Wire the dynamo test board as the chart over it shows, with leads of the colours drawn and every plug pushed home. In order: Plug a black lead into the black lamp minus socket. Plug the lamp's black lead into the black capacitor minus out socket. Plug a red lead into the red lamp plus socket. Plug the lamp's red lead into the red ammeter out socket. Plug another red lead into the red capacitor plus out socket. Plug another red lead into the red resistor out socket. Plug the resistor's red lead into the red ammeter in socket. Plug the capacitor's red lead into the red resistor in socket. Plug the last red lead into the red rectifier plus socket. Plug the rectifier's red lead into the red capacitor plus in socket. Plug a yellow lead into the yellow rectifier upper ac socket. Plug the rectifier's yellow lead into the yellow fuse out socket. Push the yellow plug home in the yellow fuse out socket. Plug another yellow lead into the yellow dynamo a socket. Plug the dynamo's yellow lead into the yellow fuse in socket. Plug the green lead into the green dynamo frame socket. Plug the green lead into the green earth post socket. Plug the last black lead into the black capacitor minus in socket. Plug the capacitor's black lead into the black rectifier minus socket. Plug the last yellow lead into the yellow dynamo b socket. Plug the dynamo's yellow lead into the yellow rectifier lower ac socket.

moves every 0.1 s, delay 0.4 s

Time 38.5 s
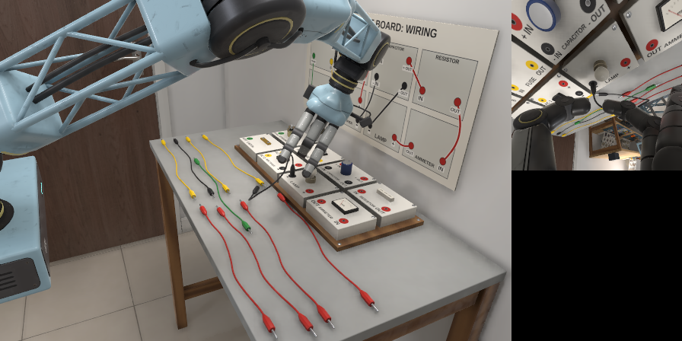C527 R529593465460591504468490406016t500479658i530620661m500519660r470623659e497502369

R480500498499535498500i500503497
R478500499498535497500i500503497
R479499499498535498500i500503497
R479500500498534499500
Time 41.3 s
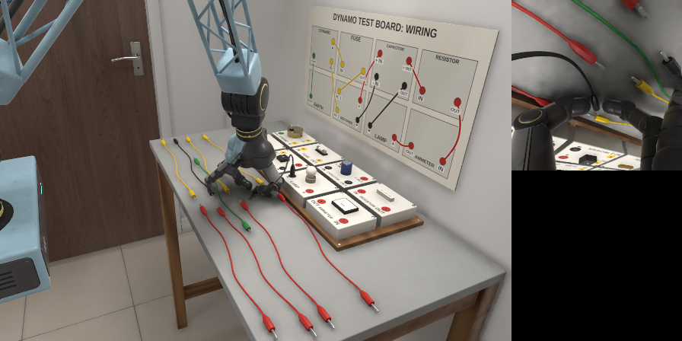C527 R500621466508596526414493551016t500479657i530622659m500519660r470623659e466463380

Rt500505500
Rt500505500m500495500
Rt500504500m500495500
Rt500504500m500495500
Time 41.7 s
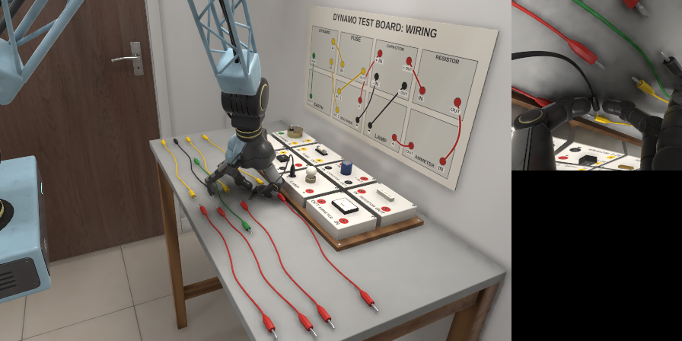C527 R500620465508596526414493551015t500479658i530622659m500518660r470623659e466463381

Rt500504500m500495500
Rt500501499m500497499
Rt500504496i500500499m500491494r500499500
Rt500508494i500496503m500485490r500496503
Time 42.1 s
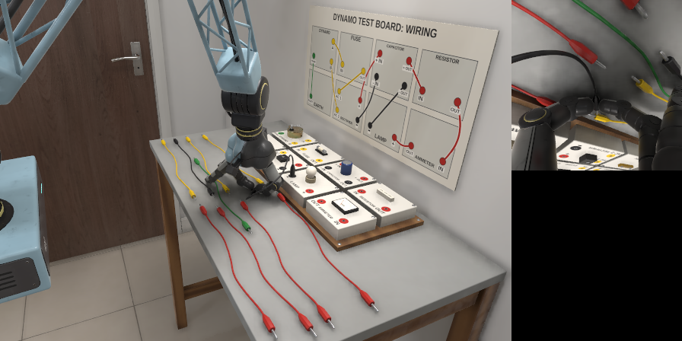C527 R500620465508596526414493551005t500484658i530621660m500513660r470622660e466463380

Rt500509494i500493506m500484490r500493506
Rt500511494i500494505m500483490r500494505
Ri500495503r500495503
Ri500495503r500495503
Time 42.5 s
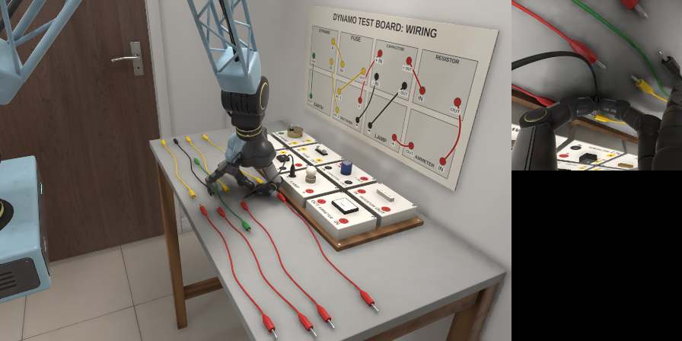C527 R500620465508596526414493551004t500484658i530620661m500511660r470620661e466463380

Rt500511493i500496503m500484490r500497502
hold
R501499500
R500489501
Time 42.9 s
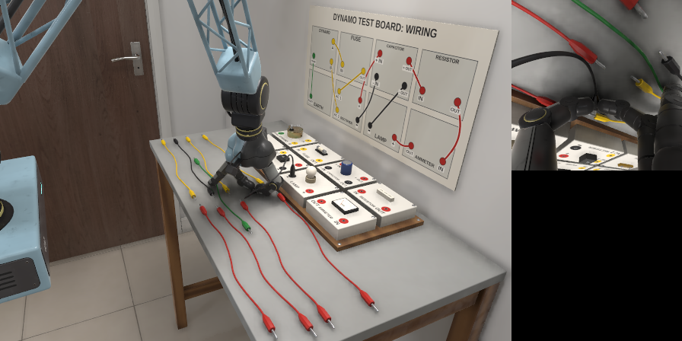C527 R500620465508596526414493551003t500484659i530611668m500511660r470610669e466463380

R500476501
R500460500499500500500
R501450499499501501500
R504452498496502503500e487490476
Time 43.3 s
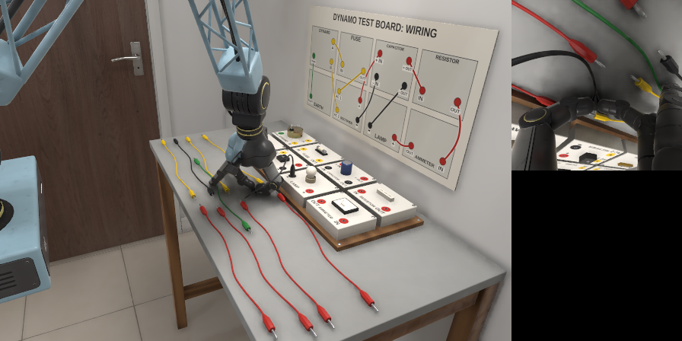C527 R500619465507596526414492551003t500484659i530610669m500511660r470605672e467464379

R507461496492503505500e497499483
R513473492487506509500
R516480489483509513500
R519486489480510517500
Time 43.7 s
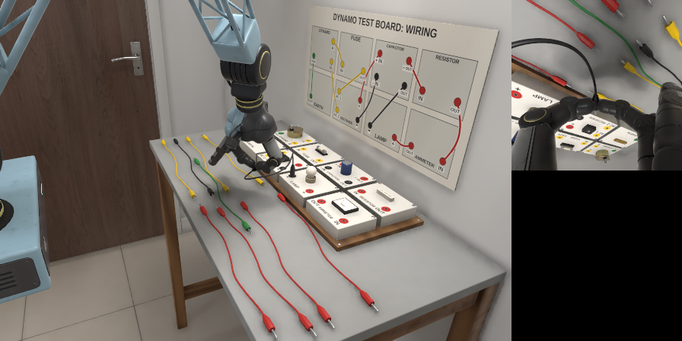C527 R500604465507597525415493551003t500484659i530609670m500511660r470606672e459457372

R520490488479510518500
R519495487481509518500
R517500488483509517500
R514510490486507514500e535539515
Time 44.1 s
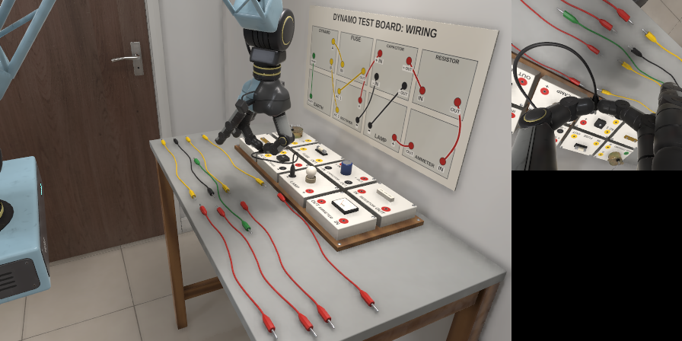C527 R505589461494600504421492561003t500484659i530609670m500511660r470606672e461459370

R509522494490504509500e533539505
R504535496495502504500e527533503
R501545498498501502500
R499543500
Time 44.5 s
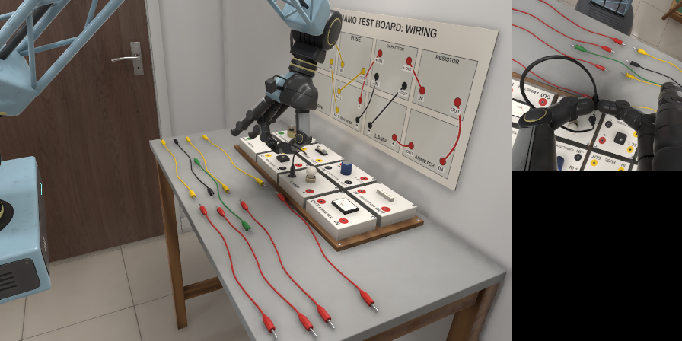C527 R513588455468593482433491573003t500484659i530609670m500511660r470606672e475472380

R500534500
R500520500
hold
hold
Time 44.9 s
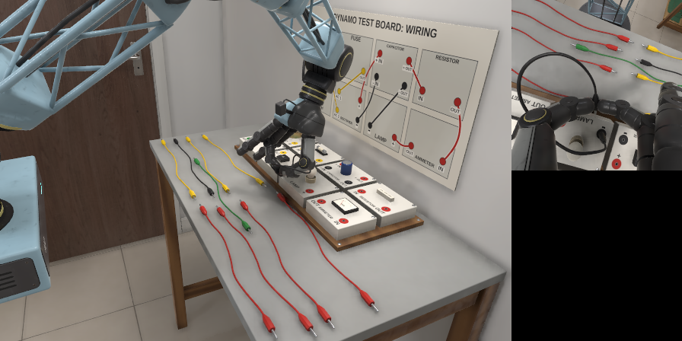C527 R514601454461589477435492576003t500484659i530609670m500511660r470606672e487486382

hold
hold
R503497502500500499500
R506494504
